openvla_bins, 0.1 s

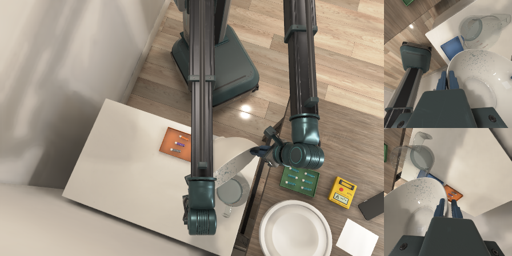R 10 191 934, -6 -15 99, -98 21 -3, 17. L 212 75 963, -34 1 94, -68 69 -25, 7. Camera 1203, 0 -25 -97

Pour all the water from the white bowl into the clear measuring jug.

128 129 128 128 128 128 0 128 128 128 128 128 128 0
